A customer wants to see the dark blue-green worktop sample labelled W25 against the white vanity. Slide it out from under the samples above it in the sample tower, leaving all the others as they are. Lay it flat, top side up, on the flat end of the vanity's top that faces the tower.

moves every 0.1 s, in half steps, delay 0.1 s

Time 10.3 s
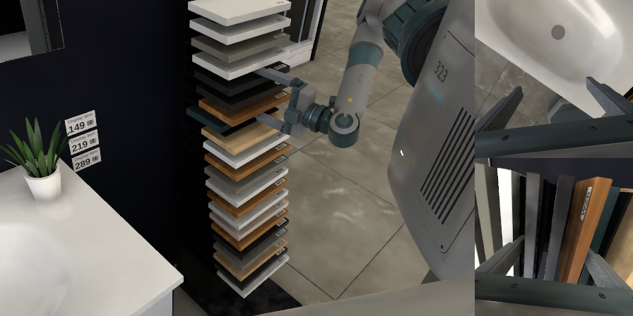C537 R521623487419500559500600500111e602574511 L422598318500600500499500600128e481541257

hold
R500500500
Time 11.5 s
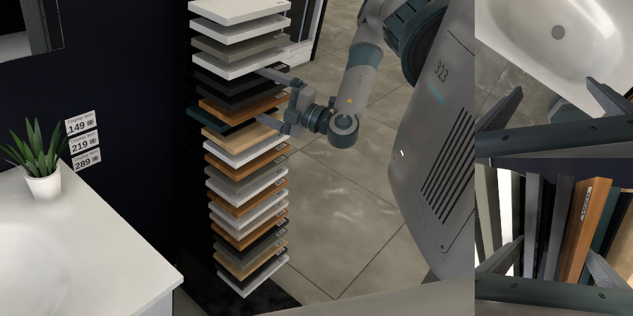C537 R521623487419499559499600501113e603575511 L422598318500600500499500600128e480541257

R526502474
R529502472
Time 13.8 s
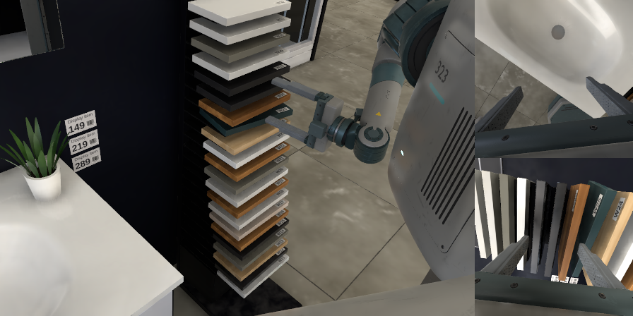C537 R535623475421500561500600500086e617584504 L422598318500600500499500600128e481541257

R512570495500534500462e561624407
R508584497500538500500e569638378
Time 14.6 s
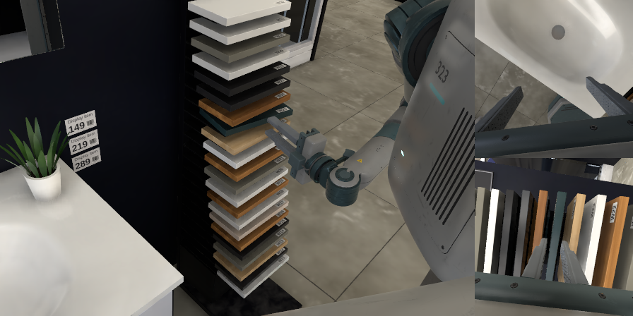C537 R537641475446500584499600500028e633617473 L422598318500600500499500600128e480541257

hold
hold
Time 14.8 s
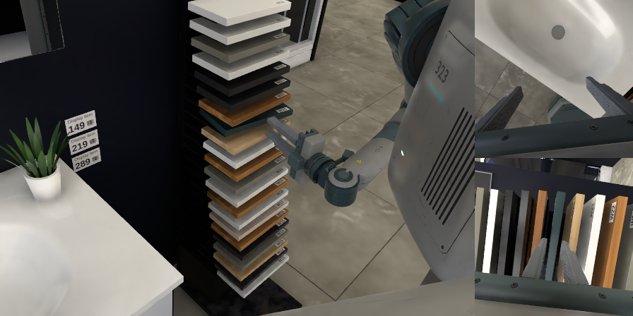C537 R537642475447500585500600500028e634618472 L422598318500600500499500600128e480541257

hold
hold
R502498500
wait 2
R495498512
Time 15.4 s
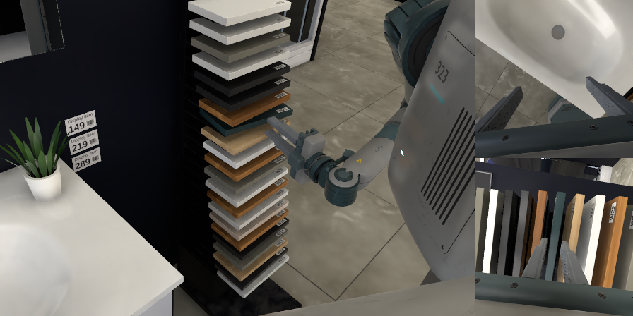C537 R537642475446500584500600500028e634618472 L422598318500600500499500600128e480541257

R486498525
R479498534
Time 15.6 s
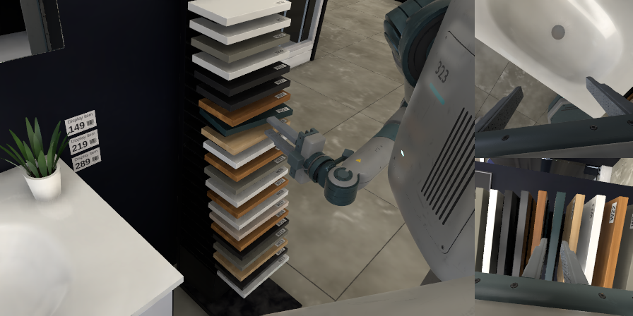C537 R536642476446500584500600500028e634618472 L422598318500600500499500600128e480541257

R477498536
R479498534
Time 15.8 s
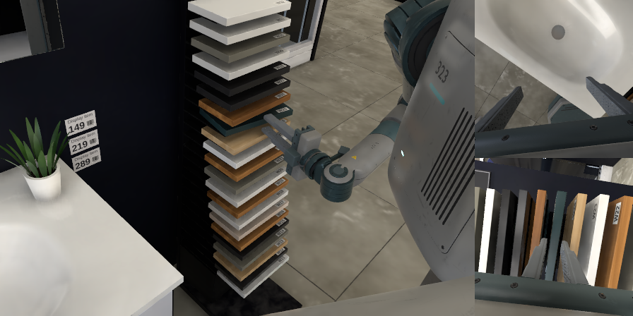C537 R534642479446500584500600500028e632617474 L422598318500600500499500600128e480541257

R483498529
R490498517
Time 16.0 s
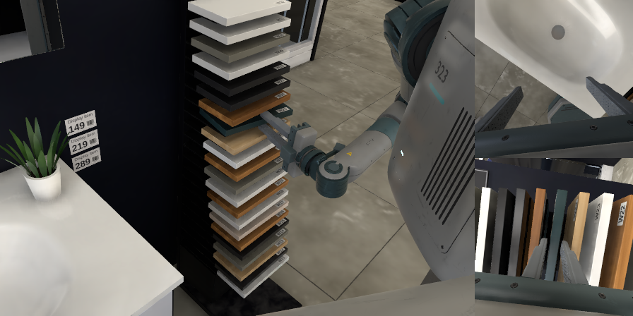C537 R532642482447500584499600500028e631616476 L422598318500600500499500600128e480541257

hold
hold
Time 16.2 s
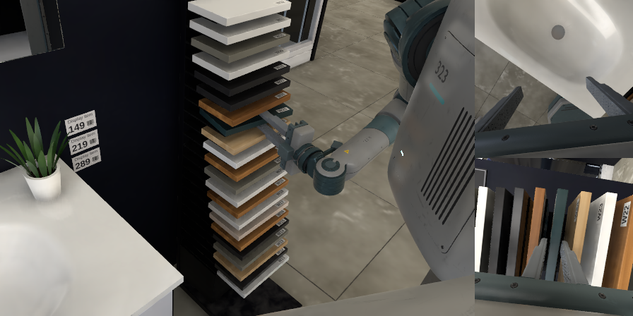C537 R531642483446500584500600500028e630615477 L422598318500600500499500600128e480541257

R502498500500500500472
hold
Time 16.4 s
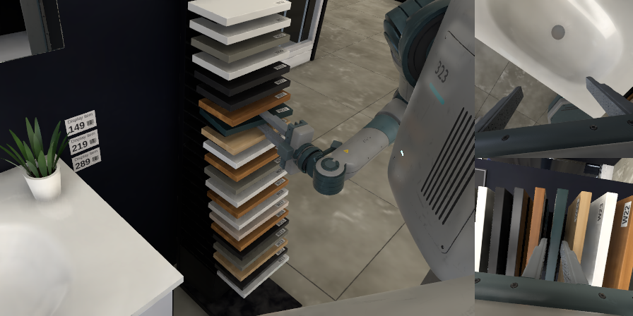C537 R531642484446500584500600500023e630615478 L422598318500600500499500600128e480541257

hold
hold
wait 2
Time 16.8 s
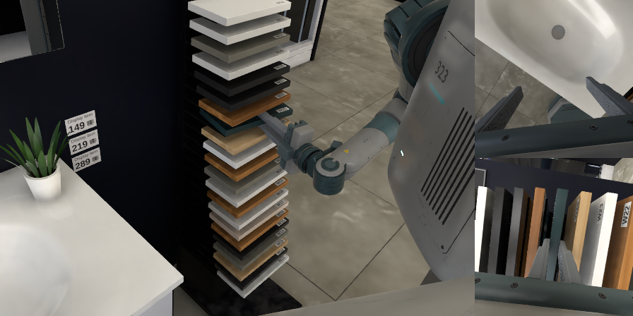C537 R531642484446500584500600500018e630615478 L422598318500600500499500600128e480541257

R511494489
R524490476
R542490460
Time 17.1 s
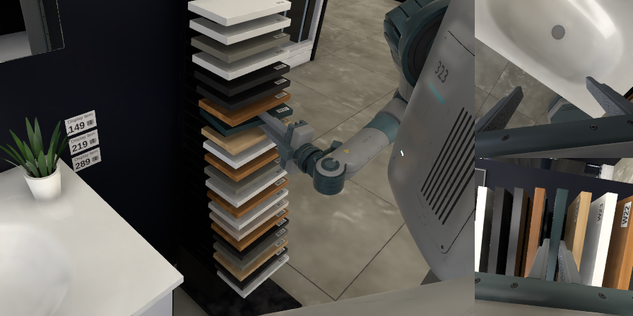C537 R532642483446500584500600500018e630615478 L422598318500600500499500600128e480541257

R553490447
R564494438
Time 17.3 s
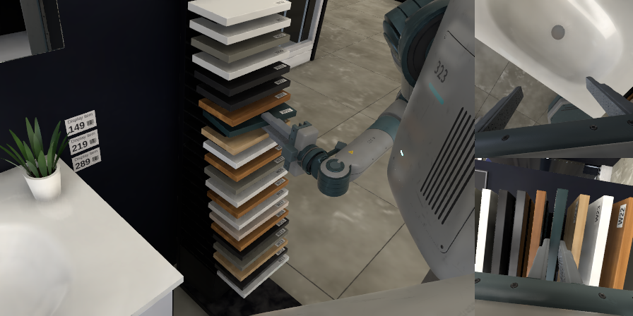C537 R535641481446501584500600499018e632615476 L422598318500600500499500600128e480541257

R568494432e569506430
R571494430e571504422
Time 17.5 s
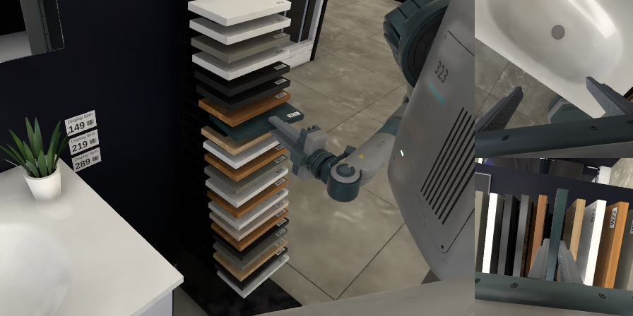C537 R540641476446501584500600499018e636615473 L422598318500600500499500600128e480541257

R573496428e567500426
R573496428e556496437
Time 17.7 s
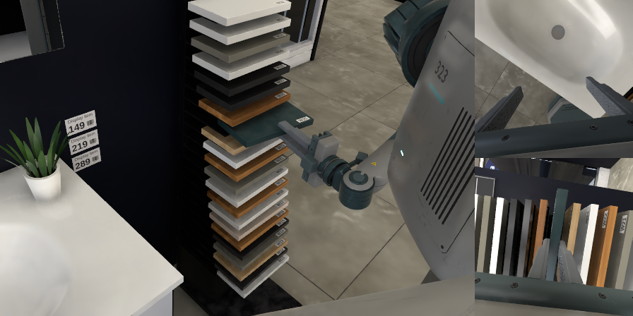C537 R545641470446501584500600499018e643615466 L422598318500600500499500600128e480541257

R569496428502498500500e549492444
R546490416502488500500e540490457
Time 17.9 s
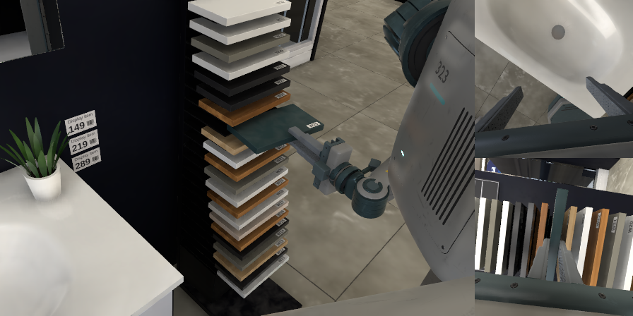C537 R551641464446501584500600499018e648615461 L422598318500600500499500600128e480542257

R519484401502476500500e527490472
R488480390502462502500e511494489
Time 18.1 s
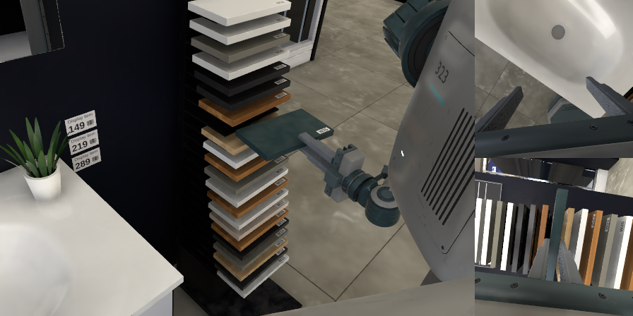C537 R556640458445501583501600499018e652614457 L422598318500600500499500600128e480542257

R464478388502456502500e496502504
R444478390502452502500e482510516
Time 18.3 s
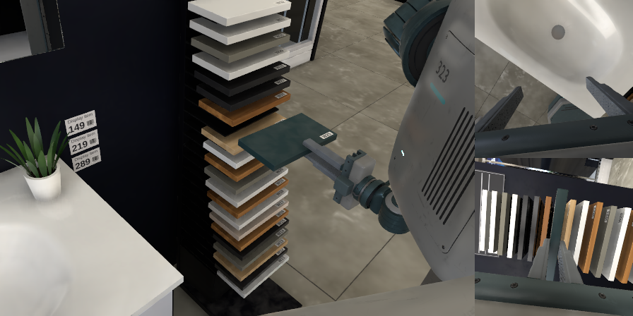C537 R556639449437501578501600500018e653613455 L422598318500600500499500600128e480541257

R431476395502450502500e470516523
R423478399502450502500e466518525
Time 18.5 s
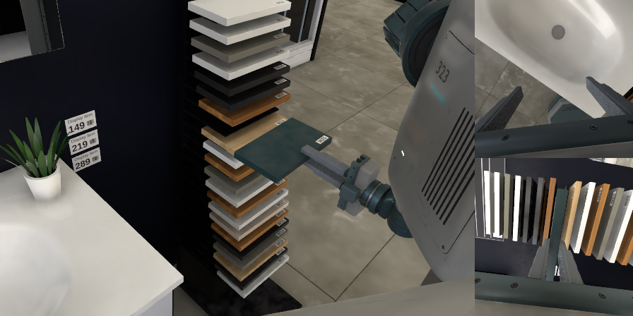C537 R552638439427501569501600500018e653613456 L422598318500600500499500600128e480541257

R416480402500448502500e481512510
R412482406500448502500e501506490
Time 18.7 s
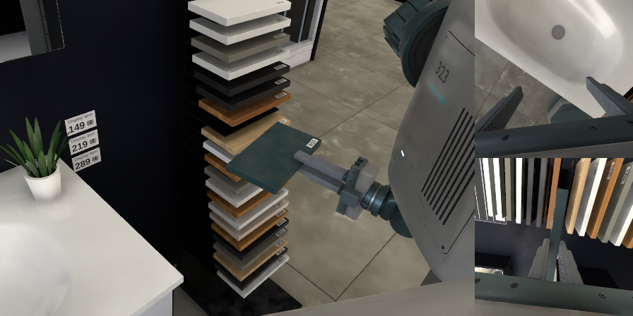C537 R546636431418501558501600500018e650615458 L422598318500600500499500600128e480542257

R410482410500450502500e516502473
R409486413502450502500e520504462
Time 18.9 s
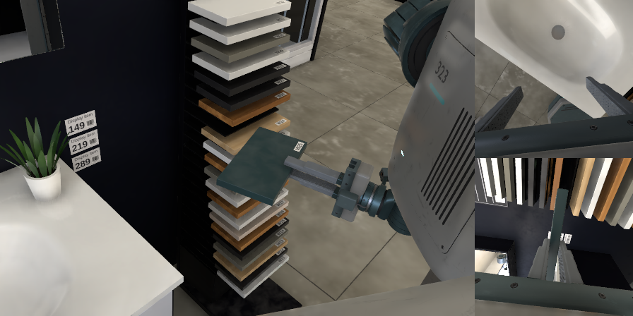C537 R539635423411501545501600499018e650615458 L422598318500600500499500600128e480542257

R407488417502450502500e520510454
R407492421500450502500e517518443
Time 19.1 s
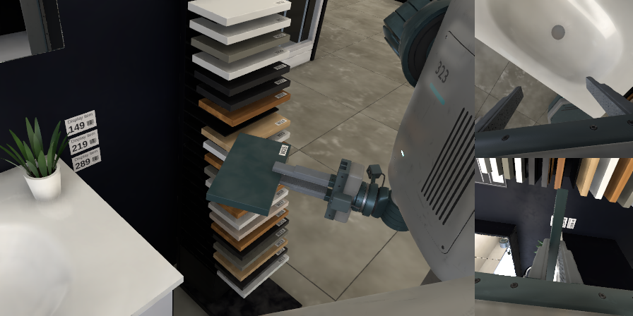C537 R531634416405501532501600500018e652615455 L422597318500600500499500600128e480541257

R408494427500450502500e519526423
R415496438500454502500e517532403
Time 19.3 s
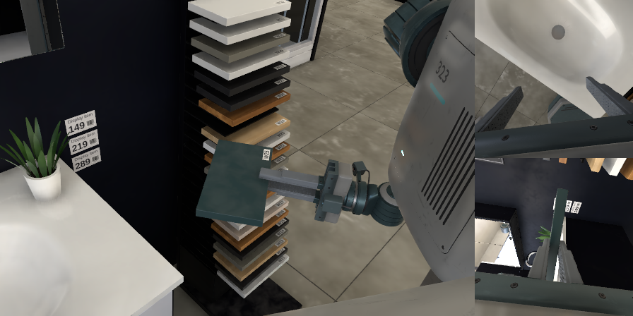C537 R523633409402501517501600500018e653617451 L422598318500600500499500600128e480542257

R422498449500460504500e515538375
R430498457500464504500e507546334
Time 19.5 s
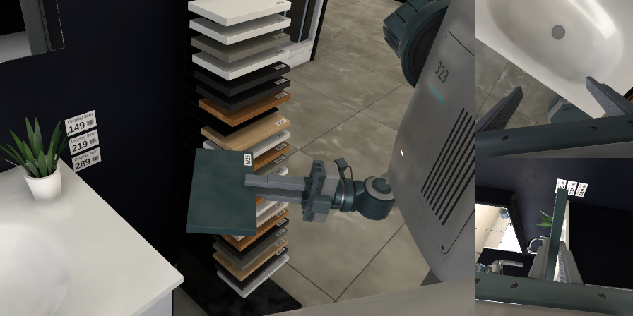C537 R515633403400501503501600500018e655619444 L422598318500600500499500600128e480542257

R435500464500468502500e491554310
R438504470500472500500e466560340
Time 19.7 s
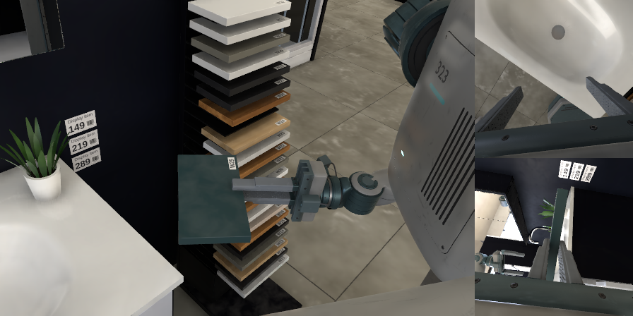C537 R509633399400500492500600500018e656622432 L422598318500600500499500600128e480541257

R438504472498474500500e442562412
R424506473498470502500
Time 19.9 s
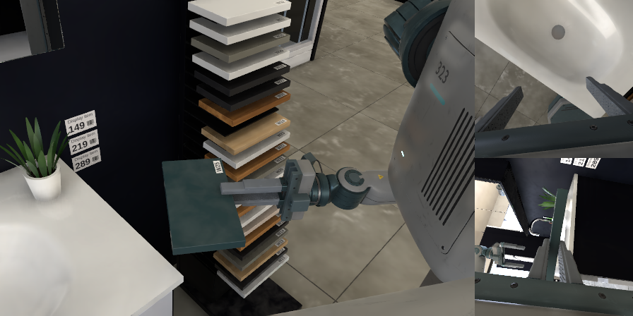C537 R504634396402500482500600501018e655627416 L422598318500600500499500600128e480542257

R404512469498462502500
R388516472500458502500
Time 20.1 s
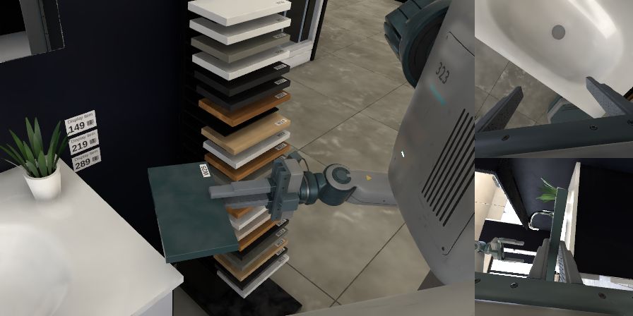C537 R498635393403501474501600501018e649632413 L422598317500600500499500600128e480541257

R382520475500456500500
R391522482500460500500
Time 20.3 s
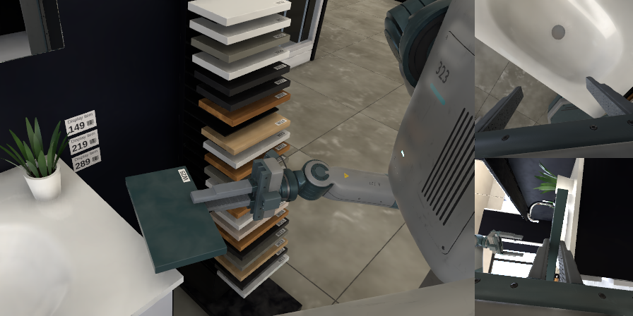C537 R489637391407500463500600500018e637640419 L422598318500600500499500600128e480541257

R405520489500466502500
R422520493500470502500e379522577
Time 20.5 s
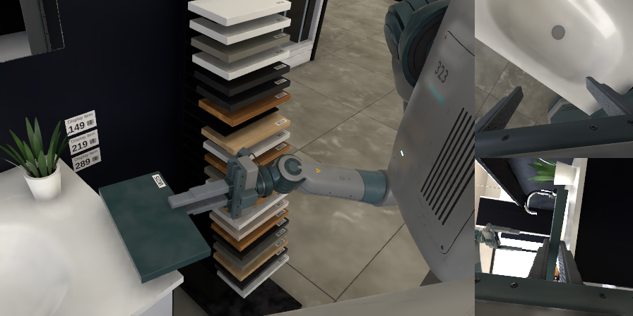C537 R479639389413501451501600500018e623645429 L422598318500600500499500600128e480541257

R436520496498474502500
R454518498498478500500
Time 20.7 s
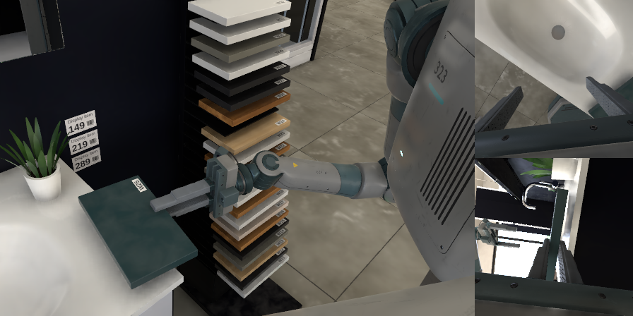C537 R472641388418501443500600501018e612647437 L422598318500600500499500600128e481541257

R470516499498480500500
R486510499500486500500
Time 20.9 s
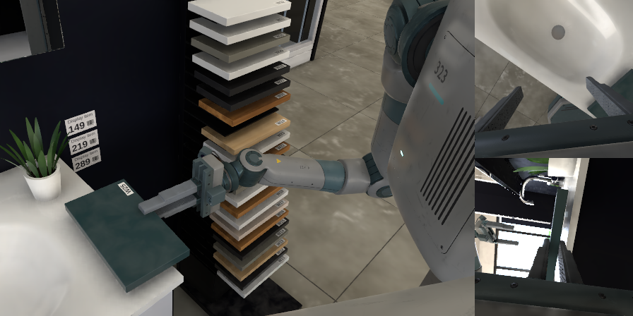C537 R467643388422500437500600500018e604648440 L422598318500600500499500600128e481541257

R494502499500492502500
R500498498
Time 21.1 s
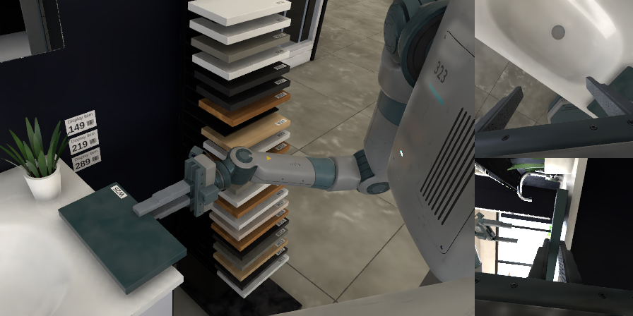C537 R466644388425501433501600500018e600648443 L422598318500600500499500600128e481541257

hold
R502496500498500502500
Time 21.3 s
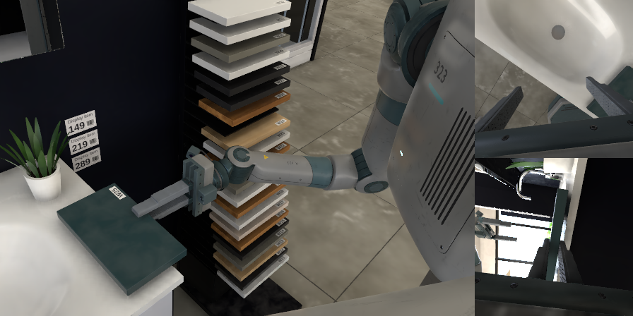C537 R465645388426501433500600501018e600648443 L422598318500600500499500600128e481541257

hold
hold
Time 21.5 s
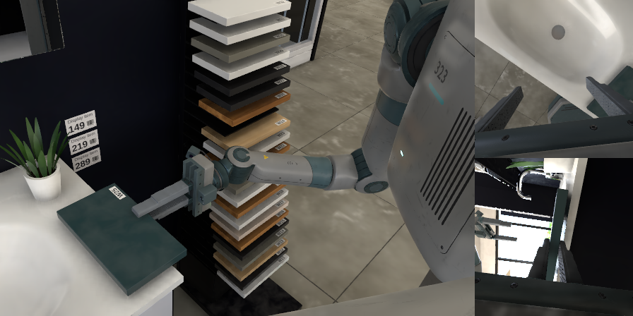C537 R465645388426501433500600501018e600648443 L422598318500600500499500600128e481541257

R502496498498500502500
hold
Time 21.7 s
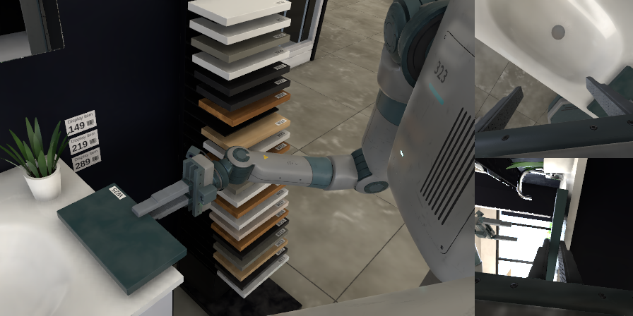C537 R465645388426501432500600501018e600648443 L422598318500600500499500600128e481541257

hold
R502502498
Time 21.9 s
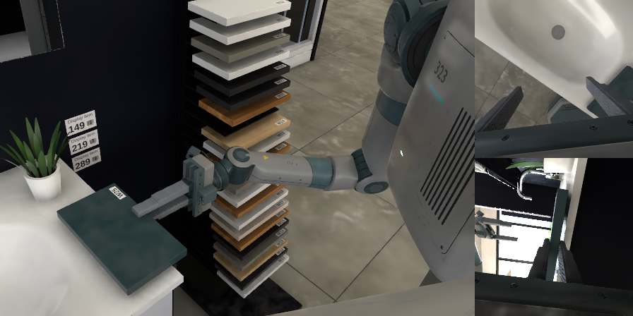C537 R465645388426500432500600500018e600648443 L422598318500600500499500600128e481541257

R502506498
R502510498
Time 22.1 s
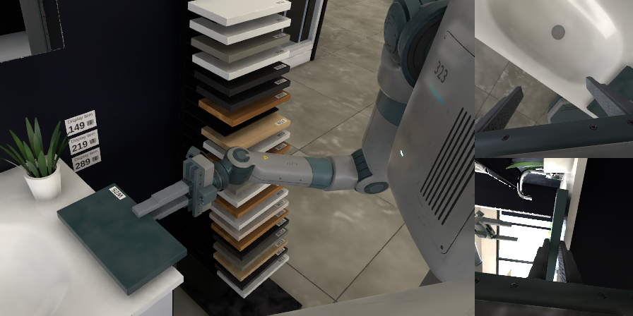C537 R465645388426500432500600500018e600648443 L422598318500600500499500600128e481541257

R500510498500500500512
hold
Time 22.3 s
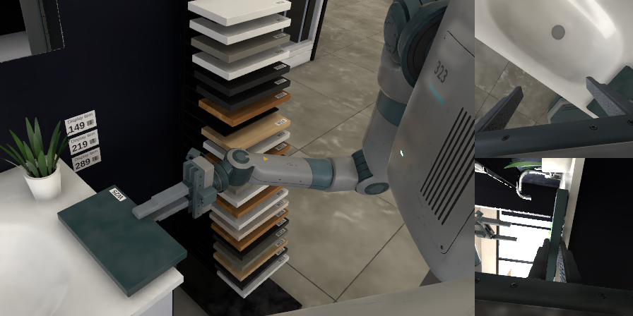C537 R465646388426500432500600500018e600649442 L422598318500600500499500600128e481541257

hold
hold
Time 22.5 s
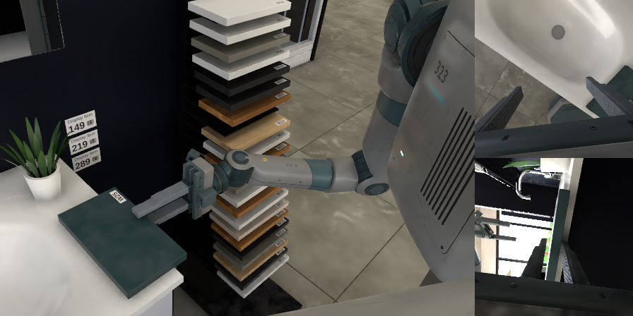C537 R465647388426500432500600500030e600649442 L422598318500600500499500600128e481541257

R504500502
R511500509
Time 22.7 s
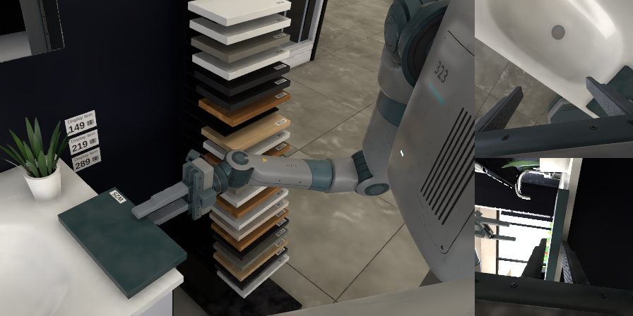C537 R465647387426500432500600500030e600649442 L422598318500600500499500600128e481541257

R521498516
R528496525
